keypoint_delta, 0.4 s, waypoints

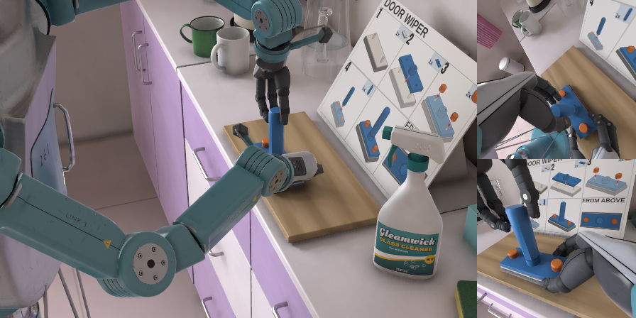R 72 869 1249, -23 71 67, 95 0 32, 53, tips 16 15 124, 21 81 126, 4 86 126. L 61 769 1299, 13 93 -34, 33 -36 -87, 39, tips 16 -20 124, 21 -74 125, 4 -74 125. Base. Camera 1710, -1 55 83, 100 2 0

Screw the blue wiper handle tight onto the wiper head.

R500501500514500505486499495t497518497i500488499m500493499 L501500500495504508502497490t500495500i500505500m500505500
